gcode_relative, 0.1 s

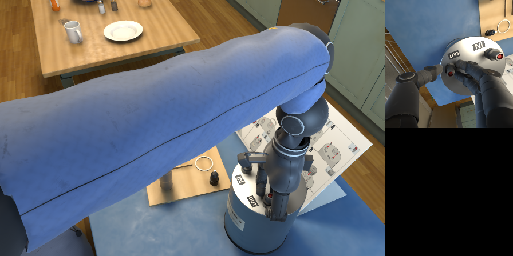R 884 -351 244, -1 0 -100, 25 97 0, 28, tips 0 -26 176, 15 25 178, -15 25 178. Base. Camera 651 -658 845, 13 67 -73, 98 -19 0

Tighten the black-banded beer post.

G91 G1 X0.7 Y0.1 Z-0.1 A0.0 B0.0 C10.7 S27.9
